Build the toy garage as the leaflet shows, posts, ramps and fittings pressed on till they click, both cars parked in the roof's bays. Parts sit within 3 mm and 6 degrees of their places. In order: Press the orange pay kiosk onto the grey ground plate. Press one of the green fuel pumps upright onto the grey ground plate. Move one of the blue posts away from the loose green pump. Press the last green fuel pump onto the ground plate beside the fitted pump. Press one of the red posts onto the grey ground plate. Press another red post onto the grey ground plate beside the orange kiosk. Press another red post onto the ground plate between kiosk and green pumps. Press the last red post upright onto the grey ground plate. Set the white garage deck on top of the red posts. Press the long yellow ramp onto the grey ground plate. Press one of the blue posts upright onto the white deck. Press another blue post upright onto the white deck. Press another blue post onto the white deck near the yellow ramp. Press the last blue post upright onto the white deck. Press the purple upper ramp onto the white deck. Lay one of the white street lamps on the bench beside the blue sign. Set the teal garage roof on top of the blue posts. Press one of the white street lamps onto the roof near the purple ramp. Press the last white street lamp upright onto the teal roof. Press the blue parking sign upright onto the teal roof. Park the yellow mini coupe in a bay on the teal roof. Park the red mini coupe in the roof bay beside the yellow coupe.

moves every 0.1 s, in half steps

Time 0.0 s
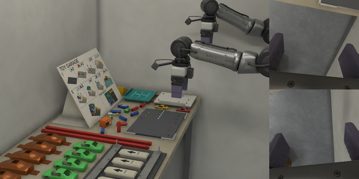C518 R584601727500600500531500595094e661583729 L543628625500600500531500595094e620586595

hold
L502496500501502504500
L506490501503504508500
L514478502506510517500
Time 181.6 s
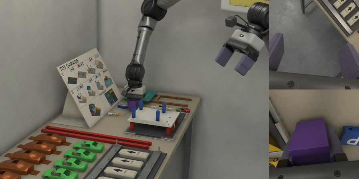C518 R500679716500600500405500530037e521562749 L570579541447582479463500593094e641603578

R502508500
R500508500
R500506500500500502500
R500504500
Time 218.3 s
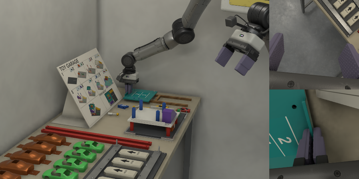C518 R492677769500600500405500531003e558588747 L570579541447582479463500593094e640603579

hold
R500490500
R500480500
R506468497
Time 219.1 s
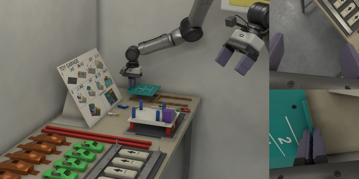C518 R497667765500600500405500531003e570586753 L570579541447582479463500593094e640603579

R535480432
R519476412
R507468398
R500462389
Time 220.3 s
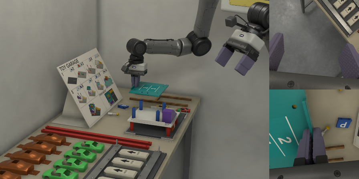C518 R500644696500600500405500531003e574600731 L570579541447582479463500593094e640603579

R496462387
R497472395
R497486409
R498512435
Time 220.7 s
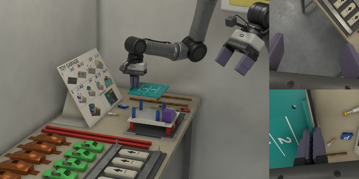C518 R500638675500600500405500531003e567604718 L570579541447582479463500593094e640603579

R499534460
R500548482
R500550496e510504487
R500540502
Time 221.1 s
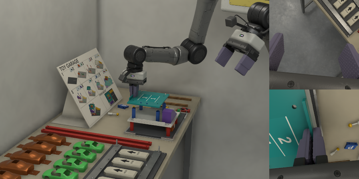C518 R499646667500600500405500531003e567605713 L570579541447582479463500593094e640603579

R500524500
R500510500
hold
hold
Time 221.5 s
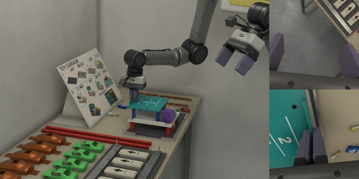C518 R499651667500600500405500531003e567605712 L570579541447582479463500593094e640603579

hold
R502504500500498498500
R504508500
R502508500
R502508500
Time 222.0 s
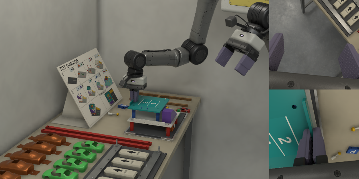C518 R500652667500600500405500530003e568605712 L570579541447582479463500593094e640603579

R500506500
R500506500
R500504500
hold
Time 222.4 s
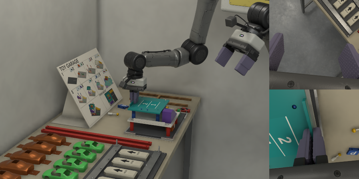C518 R500653667500600500405500530003e568605712 L570579541447582479463500593094e640603579

hold
R502502500500500500510
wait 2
R500502500
hold
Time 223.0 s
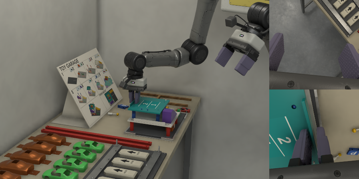C518 R500653667500600500405501530013e568605712 L570579541447582479463500593094e641603579

R500500500
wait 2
R500490500
R500478500
R500460500
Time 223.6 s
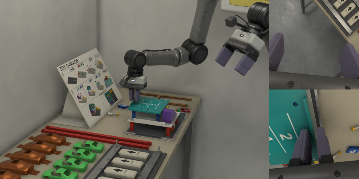C518 R500650667500600500405500530013e568605713 L570579541447582479463500593094e640603579

R500442502
R500430504502502498500
R499432512504504499513
R498456530510512497500
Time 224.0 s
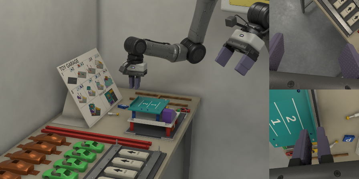C518 R500637668501600501405500531013e565605714 L570579541447582479463500593094e640603579

R500488552517520492500
R500526579526530487500
R500552597530538486500e504498513
R503566605532542482500
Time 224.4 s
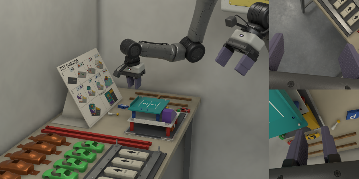C518 R500643687514597520416501555026e565604717 L570579541447582479463500593094e640603579

R505568605531542478500
R503568607529542475500
R503568605527542475500
R502566597523538475500
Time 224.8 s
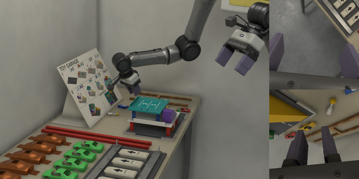C518 R501656708537588531435500576026e561603719 L570579541447582479463500593094e640603578

R504564585519534474500
R502556565514526482500
R501546540510518487500
R500532520
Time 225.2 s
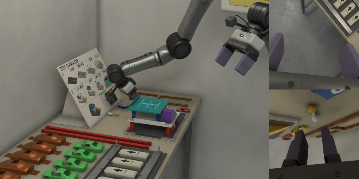C518 R502670723557576530453500588026e550600718 L570579541447582479463500593094e640603579

R499518506500502498500
R500508502
hold
hold
hold
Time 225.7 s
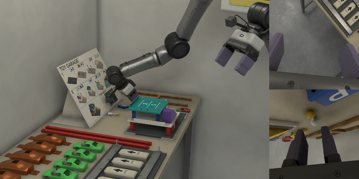C518 R502671724557576530454500589026e548599717 L570579541447582479463500593094e640603579

R500508498
R502518498500500502500
R502526500
R502530500
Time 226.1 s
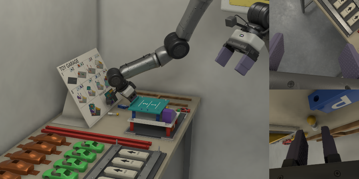C518 R502675724557577530454500589026e547599716 L570579541447582479463500593094e640603579

R500524500
R498514500
hold
hold
